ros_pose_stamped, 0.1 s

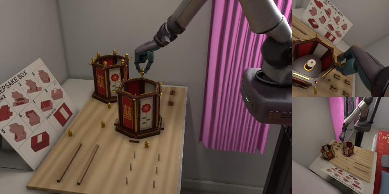R 542 -152 244, 10 -2 -99, 99 -2 10, 2, tips 15 34 124, 16 57 125, 6 44 64, -10 42 57, -21 39 54. Base. Camera 382 906 696, 12 -87 -48, -99 -13 0
pose: {position: {x: 0.5418, y: -0.1522, z: 0.2436}, orientation: {x: 0.715, y: 0.698, z: 0.032, w: 0.042}}
gripper: {position: 0.0021}
thumb: {thumb_x: 0.0153, thumb_y: 0.0339, thumb_z: 0.1243}
index: {index_x: 0.0162, index_y: 0.0575, index_z: 0.1254}
middle: {middle_x: 0.0064, middle_y: 0.0444, middle_z: 0.0639}
ring: {ring_x: -0.0095, ring_y: 0.0416, ring_z: 0.0574}
little: {little_x: -0.0206, little_y: 0.0386, little_z: 0.0535}
base: {forward: 0.0000, left: 0.0000, turn_left: 0.000}

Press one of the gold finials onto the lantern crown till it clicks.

pose: {position: {x: 0.5417, y: -0.1526, z: 0.2435}, orientation: {x: 0.717, y: 0.695, z: 0.027, w: 0.044}}
gripper: {position: 0.0006}
thumb: {thumb_x: 0.0170, thumb_y: 0.0458, thumb_z: 0.1209}
index: {index_x: 0.0177, index_y: 0.0471, index_z: 0.1217}
middle: {middle_x: 0.0063, middle_y: 0.0443, middle_z: 0.0642}
ring: {ring_x: -0.0097, ring_y: 0.0418, ring_z: 0.0569}
little: {little_x: -0.0201, little_y: 0.0385, little_z: 0.0539}
base: {forward: -0.0002, left: -0.0002, turn_left: 0.000}
